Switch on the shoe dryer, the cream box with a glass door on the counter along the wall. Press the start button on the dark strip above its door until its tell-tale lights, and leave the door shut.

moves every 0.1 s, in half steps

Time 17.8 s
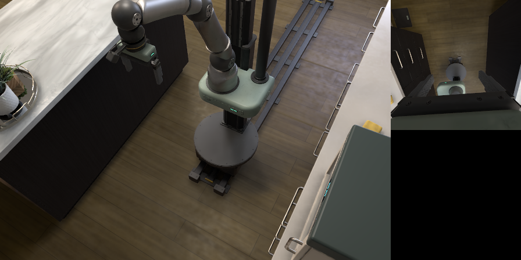C557 R447698428500600500414500551110e491684492

R500500500500500500460
R510504488497500495460
R528508469492502486460
R549514448487502481460
R561516434484502477460
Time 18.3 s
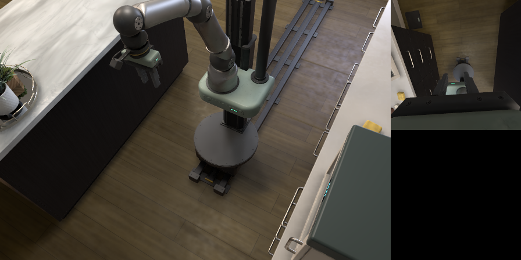C557 R455700419511599493415513551028e491685491

R571518428483502474463
R572520422483502474500
R574518421483502474500
R575518419483502474500
R575518419483502474500
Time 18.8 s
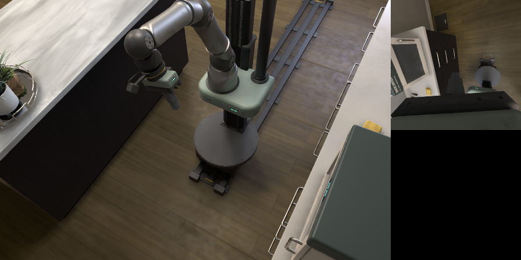C557 R475705397534591477423541549000e491686487

R577518419483504474500
R574518421483504474500
R574516421483502474500
R574516421482502476500
R574516421480502476500
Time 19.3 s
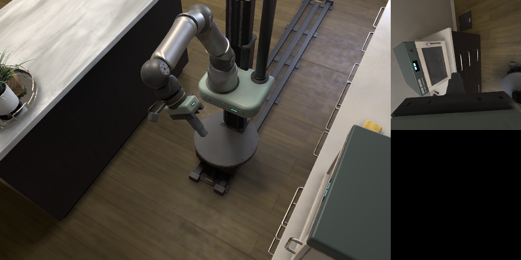C557 R496710375554576463437565542000e491688481

R574514423481504474500
R574516421483504474500
R574516421483502474500
R574514421483502474500
R572512422482504476500
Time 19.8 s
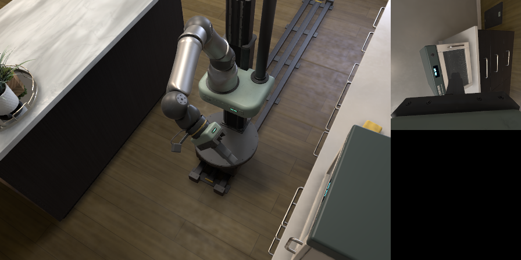C557 R517714353569553451457585531000e491693472

R574512423480504476500
R574512425481502474500
R574512423483502474500
R576510423483504474500
R577510425481504474500
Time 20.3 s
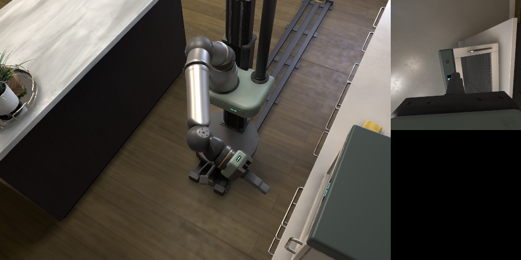C557 R538717332577526442480597517000e491703458

R572508430480504476500
R567506436482504476500
R558502450484502477500
R544502464487502481500
R526498481492502488500
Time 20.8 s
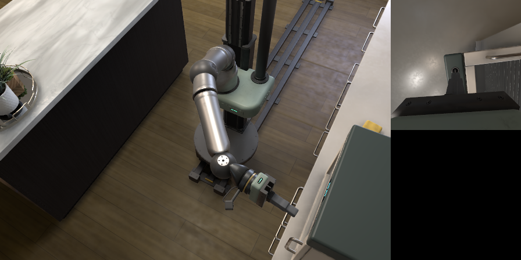C557 R554718318579502438500600504000e493717444

R512498492
hold
R500500500498500500500
hold
hold
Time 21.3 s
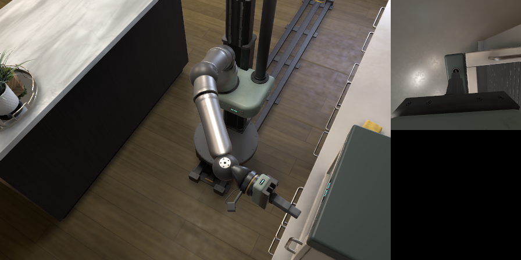C557 R555718318579500438501600502000e494719443

R502500498
R514500490
R528502481
R531502477
R522500480
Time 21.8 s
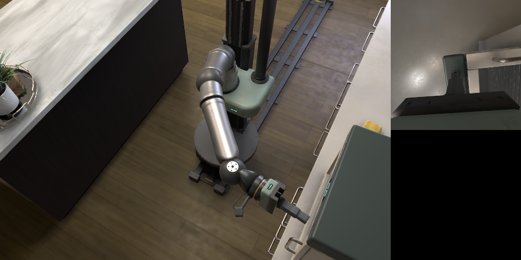C557 R560718314579500438501600502000e499722440

R514500489
R509500494
R507500495
R507500495
R509500496
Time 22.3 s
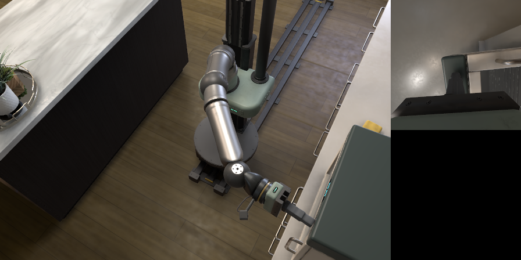C557 R563718312579500438501600502000e502725437

R509500496
hold
hold
R475500514
R452500527
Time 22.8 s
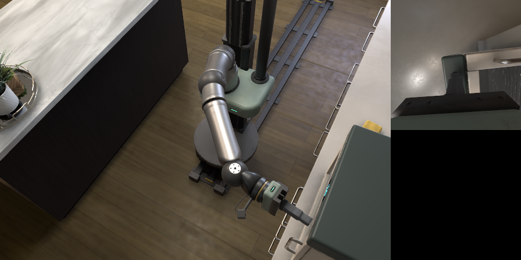C557 R559718314579500438501600502000e500724439

R459496525
hold
R502502500
R498500500
hold
hold
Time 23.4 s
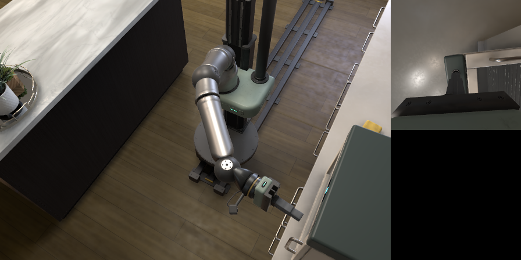C557 R556718316579500438501600502000e495720442

R465500526500500500540
R431500552500500500540
R421496560500500500540
R439500551500500500540
R463500532500500500540
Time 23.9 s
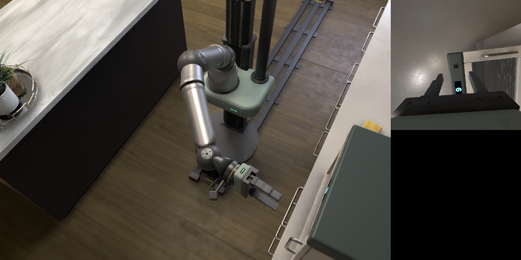C557 R541718327578500438502600502077e482711453

R488500510500498500534
R504502499
hold
hold
hold
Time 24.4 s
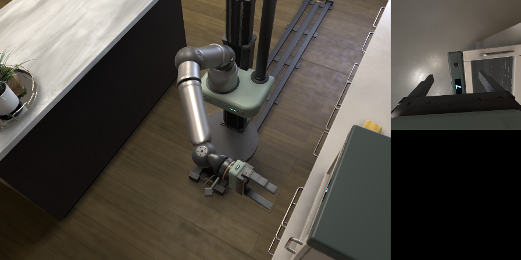C557 R540718329579500438502600502110e481711454

hold
hold
hold
hold
hold
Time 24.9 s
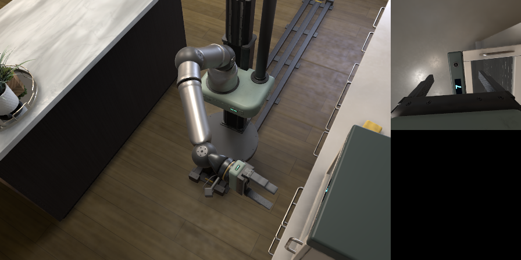C557 R540718329579500438502600502110e481711454

hold
hold
hold
hold
hold
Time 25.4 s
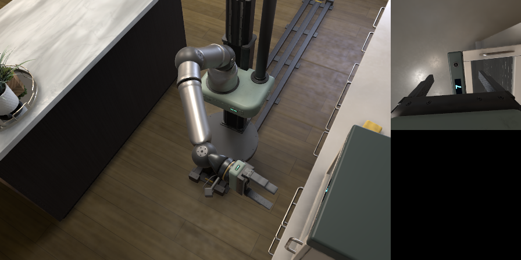C557 R540718329579500438502600502110e481711454

done
